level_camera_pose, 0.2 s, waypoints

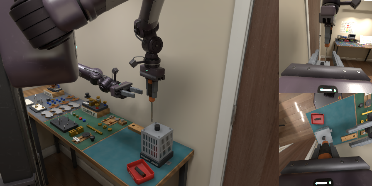R 48 314 813, 0 100 0, -57 0 82, 29. L -19 339 883, 76 0 -65, -65 2 -76, 45. Base. Camera 647, 0 36 93, 100 1 0
R512579453500600500443500582029 L495585471576500435435502424045 B500500500

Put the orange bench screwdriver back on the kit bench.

R512578453500600500424500565000 L500585464576500435435502424045
